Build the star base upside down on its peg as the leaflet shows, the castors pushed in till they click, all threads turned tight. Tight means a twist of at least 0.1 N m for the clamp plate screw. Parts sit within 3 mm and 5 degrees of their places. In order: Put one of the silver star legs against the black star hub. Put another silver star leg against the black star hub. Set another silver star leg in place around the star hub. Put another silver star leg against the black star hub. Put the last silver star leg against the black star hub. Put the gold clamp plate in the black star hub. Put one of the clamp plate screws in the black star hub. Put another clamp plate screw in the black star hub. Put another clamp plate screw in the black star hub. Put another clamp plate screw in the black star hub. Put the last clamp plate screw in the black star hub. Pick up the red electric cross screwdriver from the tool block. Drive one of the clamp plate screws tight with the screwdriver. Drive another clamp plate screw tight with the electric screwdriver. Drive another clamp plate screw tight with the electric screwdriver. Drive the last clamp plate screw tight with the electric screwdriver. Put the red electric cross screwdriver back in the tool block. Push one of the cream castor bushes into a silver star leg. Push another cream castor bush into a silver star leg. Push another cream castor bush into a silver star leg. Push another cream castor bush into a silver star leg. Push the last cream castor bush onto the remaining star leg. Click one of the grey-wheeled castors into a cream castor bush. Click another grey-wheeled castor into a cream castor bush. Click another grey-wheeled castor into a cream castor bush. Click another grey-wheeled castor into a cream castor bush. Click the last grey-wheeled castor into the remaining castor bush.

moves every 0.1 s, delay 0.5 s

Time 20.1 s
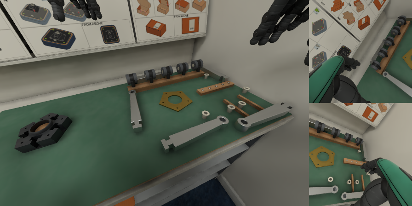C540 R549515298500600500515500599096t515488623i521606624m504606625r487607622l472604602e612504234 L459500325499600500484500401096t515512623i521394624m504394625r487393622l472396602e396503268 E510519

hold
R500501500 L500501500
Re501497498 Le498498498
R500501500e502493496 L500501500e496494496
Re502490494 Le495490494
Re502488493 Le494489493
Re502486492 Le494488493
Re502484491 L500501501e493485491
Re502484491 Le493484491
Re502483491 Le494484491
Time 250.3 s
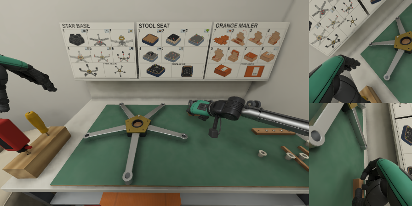C533 R558593358528583548421492560011t518529607i517565608m507543574r490540566l479539559e619545258 L409540317500600500480500402096t515512623i521394624m504394625r487393622l472396602e372536229 E500520

R551502493491507506500
R551502493491507506500e503496491
R551502493492507506500e501497497
R551501493492506506500e500499499
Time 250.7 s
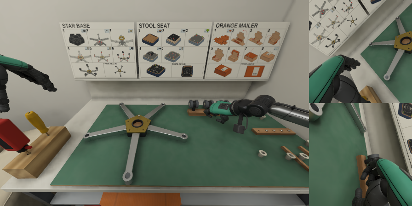C533 R580594355524591535428493569011t518529607i517565608m507543574r490540566l479539559e624543247 L409540317500600500480500402096t515512623i521394624m504394625r487393622l472396602e372536229 E500520

R551502492491506506500e499498503
R551503492492507506500
R549503493492507506500
R545504494492506505500
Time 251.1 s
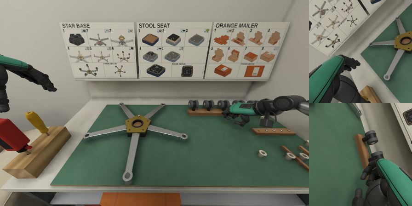C533 R602595351518596520436496576011t518529607i517565608m507543574r490540566l479539559e625542242 L409540317500600500480500402096t515512623i521394624m504394625r487393622l472396602e372536229 E500520

R539507494493505504500
R528511496496503503500
R516514497498502501500
R507510499
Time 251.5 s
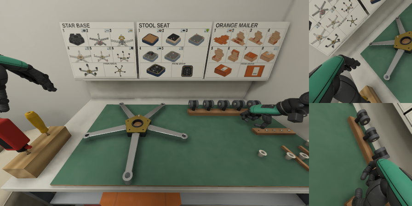C533 R624596347510599507444500583011t518529607i517565608m507543574r490540566l479539559e625542243 L409540317500600500480500402096t515512623i521394624m504394625r487393622l472396602e372536229 E500520

hold
R500500500
hold
R500500500499500500500
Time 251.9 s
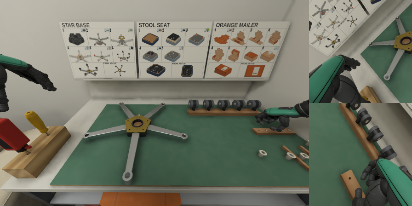C533 R640600345502600497449504586011t518529607i517565608m507543574r490540566l479539559e622543250 L409540317500600500480500402096t515512623i521394624m504394625r487393622l472396602e372536229 E500520

hold
R500502500
R500506500
R500509500
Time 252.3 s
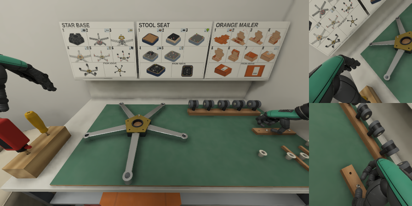C533 R642602345503600496450505586011t518529607i517565608m507543574r490540566l479539559e622544251 L409540317500600500480500402096t515512623i521394624m504394625r487393622l472396602e372536229 E500520

R500509500
R500506500
hold
R501505499
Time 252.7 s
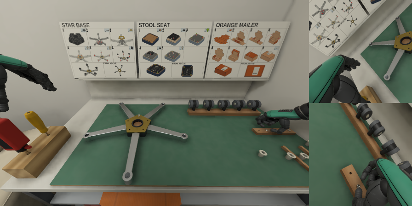C533 R642603345503600495450505586011t518529607i517565608m507543574r490540566l479539559e622544252 L409540317500600500480500402096t515512623i521394624m504394625r487393622l472396602e372536229 E500520

R501505499499500500500
Ri500502502
hold
Rt500504500i500497502
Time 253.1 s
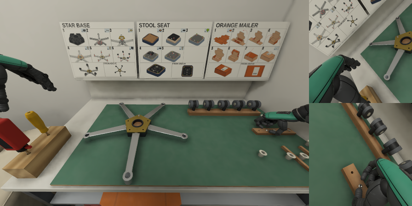C533 R642605345502600496450505587010t518529607i518564607m507543574r490540566l479539559e621545253 L409540317500600500480500402096t515512623i521394624m504394625r487393622l472396602e372536229 E500520

Rt500505500
hold
Rt500503500i500496501
Rt500497500i500496501
hold
R501505499i500496501
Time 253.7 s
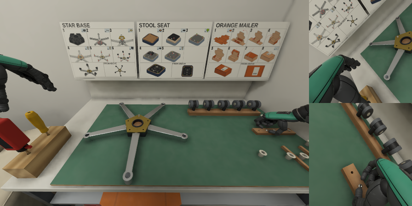C533 R642605345502600496450504587008t518530607i518564607m507543574r490540566l479539559e621546253 L409540317500600500480500402096t515512623i521394624m504394625r487393622l472396602e372536229 E500520

hold
Ri500497501
Ri500497501
Ri500497501
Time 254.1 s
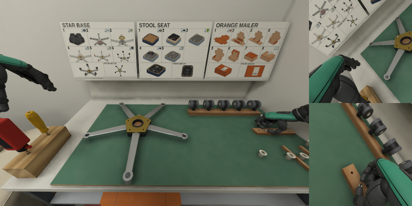C533 R642605345502600496450504587005t518532607i518560607m507543574r490540566l479539559e621546253 L409540317500600500480500402096t515512623i521394624m504394625r487393622l472396602e372536229 E500520

Ri500497502
Ri500497502
Ri500497502
Rt500503499i500500501
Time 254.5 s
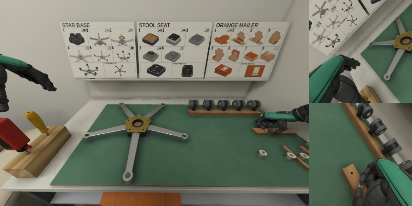C533 R642605345502600496450504587005t518530607i519556606m507543574r490540566l479539559e621546253 L409540317500600500480500402096t515512623i521394624m504394625r487393622l472396602e372536229 E500520

Rt500506498i500498499m500500497r500501498l500500498
Rt501508497i501497498r500500497
Rm500500497l501500497
Rt500505497m500500497r500500497
Rt500504497m500500497r500500497l501501498
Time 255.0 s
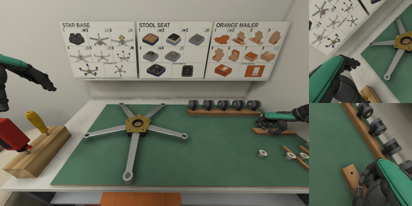C533 R642605345502600496450505587003t518530607i519552607m507543574r490540566l479539559e621546253 L409540317501600500480500402096t515512623i521394624m504394625r487393622l472396602e372536229 E500520

Rm500500497l500500498
Rm500500497r500500497l500500498
R500503499
R500500499m500500497r500501497l500501498
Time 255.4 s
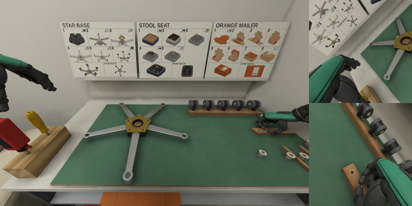C533 R642605345502600496450505587001t518533607i519554607m507543571r490540564l479539557e621546253 L409540317500600500480500402096t515512623i521394624m504394625r487393622l472396602e372536229 E500520

R500496500
R500493500m500500497r500501498l500501498
R500489500i501493496m500501498r500501498l500501498
R500485499
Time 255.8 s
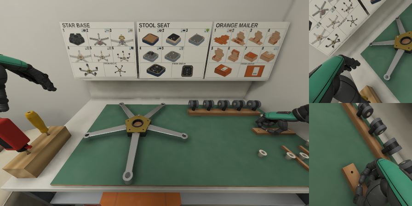C533 R642605345502600496450505587001t518533607i520554607m507544568r490540561l479540555e621546253 L409540317500600500480500402096t515512623i521394624m504394625r487393622l472396602e372536229 E500520

R500486500
Rt499503498m500501499r500502499
R500499500
hold
